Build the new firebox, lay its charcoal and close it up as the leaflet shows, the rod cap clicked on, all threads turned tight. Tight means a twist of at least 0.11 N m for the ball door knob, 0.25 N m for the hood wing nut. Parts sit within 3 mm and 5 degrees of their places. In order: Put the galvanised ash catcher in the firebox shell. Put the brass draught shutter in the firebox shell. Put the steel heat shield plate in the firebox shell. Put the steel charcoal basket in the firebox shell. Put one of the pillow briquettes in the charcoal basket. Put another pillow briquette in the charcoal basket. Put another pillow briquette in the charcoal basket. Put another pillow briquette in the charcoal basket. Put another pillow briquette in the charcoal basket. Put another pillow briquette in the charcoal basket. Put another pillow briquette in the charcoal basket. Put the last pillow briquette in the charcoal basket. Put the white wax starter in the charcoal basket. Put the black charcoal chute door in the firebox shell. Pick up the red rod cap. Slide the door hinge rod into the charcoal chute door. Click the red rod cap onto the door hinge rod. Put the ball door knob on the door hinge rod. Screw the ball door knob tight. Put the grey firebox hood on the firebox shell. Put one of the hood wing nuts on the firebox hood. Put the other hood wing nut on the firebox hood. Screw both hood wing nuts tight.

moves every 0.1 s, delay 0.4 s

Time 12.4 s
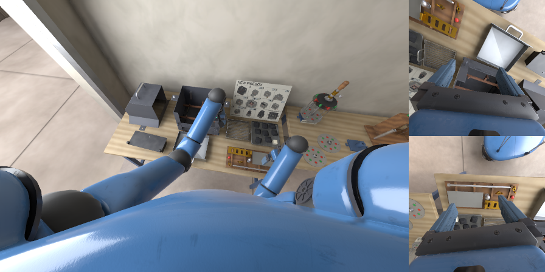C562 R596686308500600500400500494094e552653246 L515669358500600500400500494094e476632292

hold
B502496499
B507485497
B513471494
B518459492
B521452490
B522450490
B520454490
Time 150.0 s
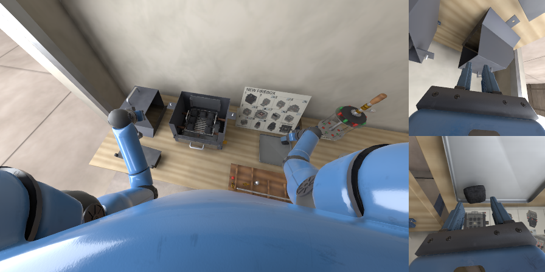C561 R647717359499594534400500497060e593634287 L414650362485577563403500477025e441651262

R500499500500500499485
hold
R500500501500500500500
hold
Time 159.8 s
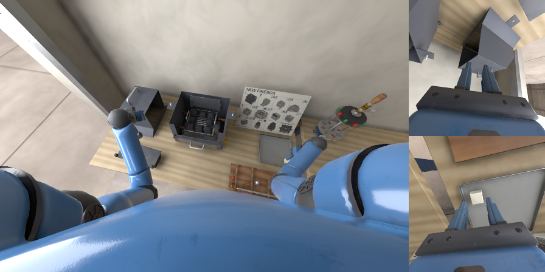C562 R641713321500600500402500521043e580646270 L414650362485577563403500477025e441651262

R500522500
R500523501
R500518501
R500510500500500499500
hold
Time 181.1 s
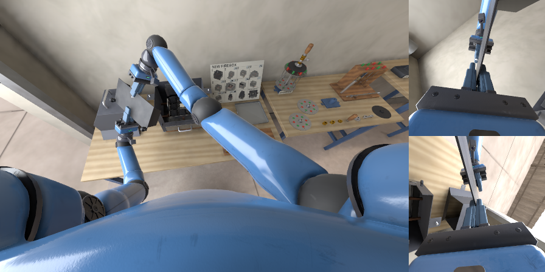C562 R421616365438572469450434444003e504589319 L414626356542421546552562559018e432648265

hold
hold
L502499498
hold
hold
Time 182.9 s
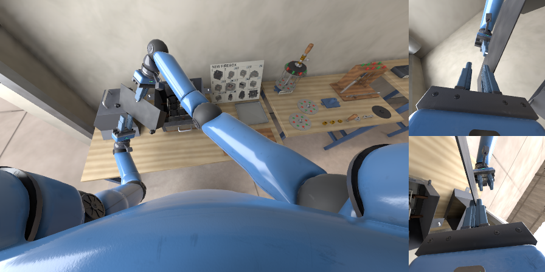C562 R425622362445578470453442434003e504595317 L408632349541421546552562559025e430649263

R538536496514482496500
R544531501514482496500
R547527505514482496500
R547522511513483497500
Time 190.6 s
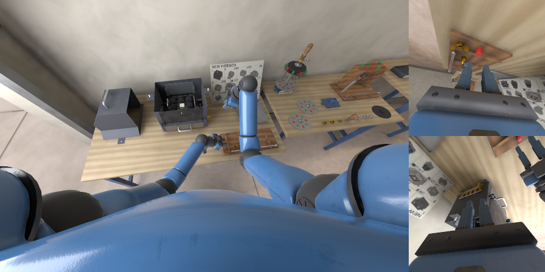C562 R532655384474591531474525407016e551640296 L536710351565570529459500591025e460649266

L506516503500499501500
L504514501
L503511501
L502507500
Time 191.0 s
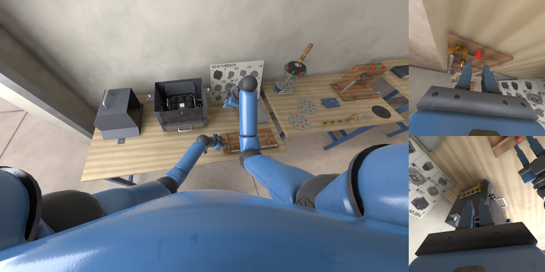C561 R532655384474591531474525407016e552640296 L538714352565570529459500591025e462647269

hold
hold
L499499500500500500475
hold
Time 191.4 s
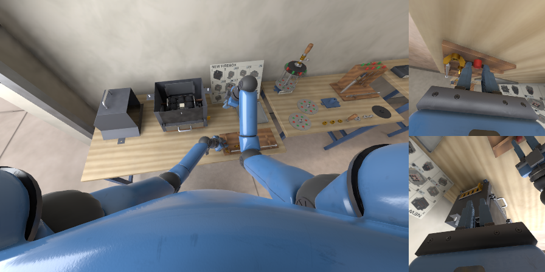C562 R532655384474591531474525407016e551640296 L540721353564571530458500591025e465645273

L500500500
hold
hold
hold
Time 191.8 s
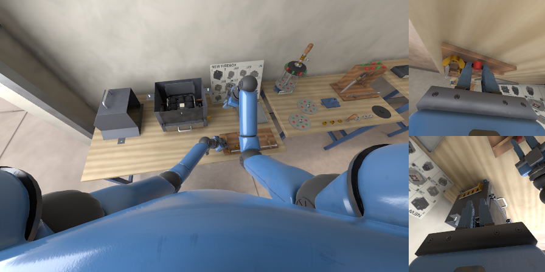C562 R532655384474591531474525407016e551640296 L540721353564571530458500591025e465645273

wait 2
R511508497499506501504 L500487500
R523518493497514501500 L499475500
R533525490495520502500 L496473500
R540528488494524503500 L491478500500499500500
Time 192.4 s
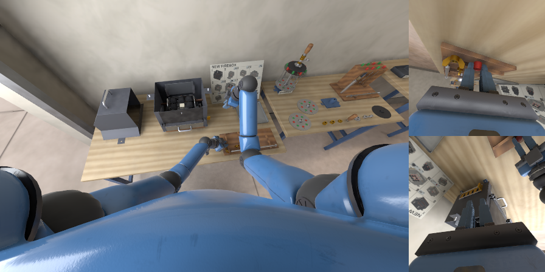C562 R532655384474591531474525407016e551640296 L540721353564571530458500591017e465645273

R541528487494526504500 L479486502500496501500
R539526488493527504500 L465494503500494501500
R537524489492527504500 L452501503499491501500
R535522489493527504500 L444504502499489501500
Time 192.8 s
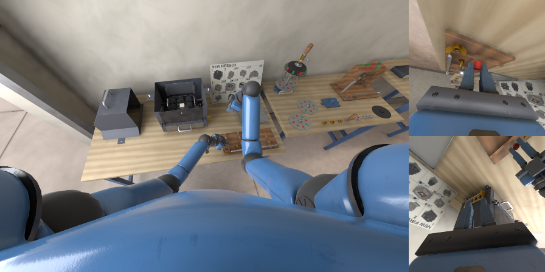C562 R541662381478592531457520412020e554642291 L539713353564571530458500591017e463647270

R534520489493526504500 L442505501499489501500
R533519490493526504500 L442504499499488501500
R532519490492526504500 L442504499500487501500
R531518490492526504500 L442503499500486501500
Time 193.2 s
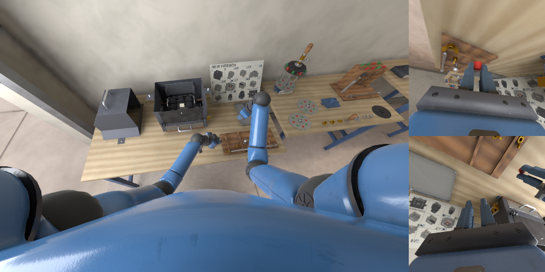C562 R559674376484594529424507436020e558645284 L524710354560572535450500586017e456650263

R530516491493526504500 L444501500501486500500
R529515490493526505500 L447500502502486499500
R529514489493527505500 L457499503502488499500
R528514490493527504500 L470498503502491499500
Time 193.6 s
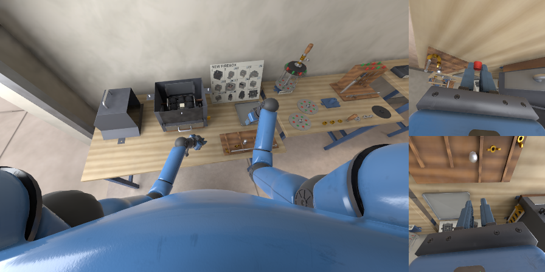C561 R574683371489597523404496471020e562646282 L498711354552573544435500576017e449652252

R528514490492526504500 L485499502
R527514489492526504500 L496500501501498500500
R526513488493526504500
R526513488493526504500 L500500500
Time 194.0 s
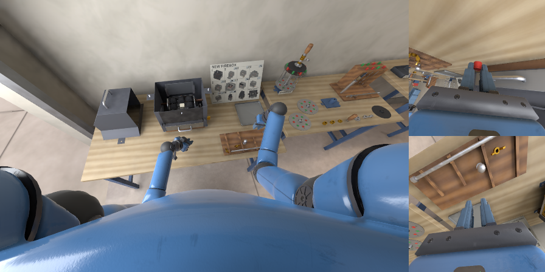C561 R587690367489598517402487513020e566645283 L476711354543572555421500561017e447653244

R526513487492526504500
R525512487492526503500
R524512487492527503500
R524513486492526503500
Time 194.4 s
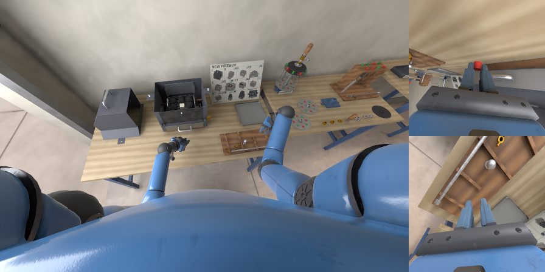C562 R599696362488599510416485552020e571644284 L472711355540571558418500557017e446653242

R523514486492526503500
R521515486492525503500
R517516488493520502500
R512516491495514501500
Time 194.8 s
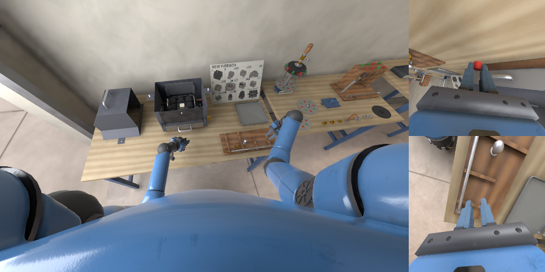C561 R610702356485599503445489583020e577641286 L472711355541571558418500558017e447653243

R506510496498507501500
R502503499500502500500
hold
hold
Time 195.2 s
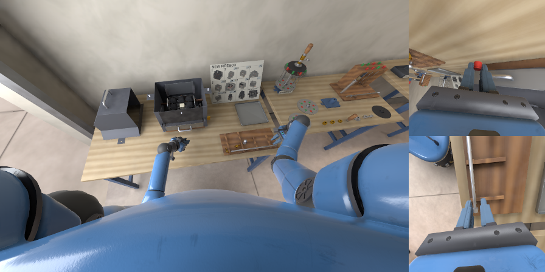C561 R619709350480598497479498598020e584638288 L472711355541571558418500558017e446653243

hold
hold
R500500501
hold
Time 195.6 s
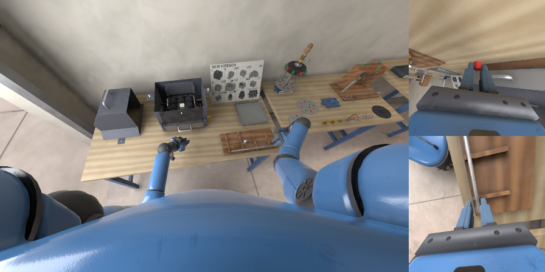C562 R621712349480598497486500599020e585637289 L472711355541571558418500558017e446653243

hold
hold
R501507500
R501514500
R501516500
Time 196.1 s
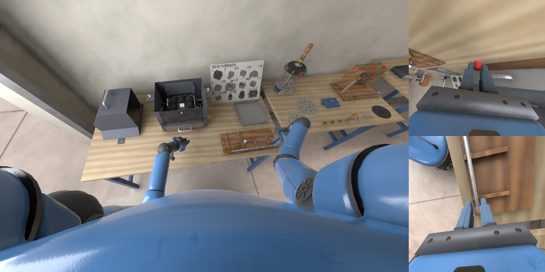C562 R621712349480598497485500599020e585637289 L472711355541571558418500558017e446653243

R501515500
R501513500500501500500
R500510499
R499506499500500500500
